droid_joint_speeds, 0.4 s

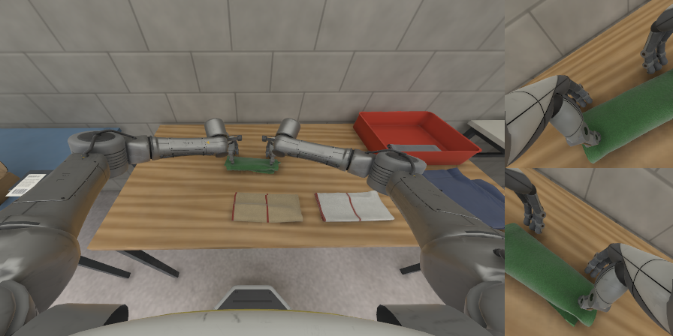R joints 59 35 -70 85 47 -62 67, 727 -87 39, -19 13 -97, 98 6 -19, 48, tips 13 19 134, 25 83 135, 7 83 136, -11 84 132. L joints 68 38 -85 85 51 -51 75, 740 92 39, -16 -13 -98, -99 6 15, 63, tips 12 -11 134, 25 -90 136, 6 -90 135, -11 -91 131. Torso joints 748. Base. Head 0 49. Camera 136 0 643, 66 0 -75, 0 -100 0

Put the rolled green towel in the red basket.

[-0.03, -0.04, -0.01, -0.07, -0.03, 0.05, -0.02, 0.53, 0.000, 0.000, 0.000, 0.000, 0.000, 0.000, 0.000, 0.000, 0.000, 0.000, 0.000, 0.000, -0.04, -0.04, -0.01, -0.06, -0.03, 0.04, -0.01, 0.39, 0.000, 0.000, 0.000, 0.000, 0.000, 0.000, 0.000, 0.000, 0.000, 0.000, 0.000, 0.000, 0.000, 0.000, 0.000, 0.000, 0.00, 0.00]
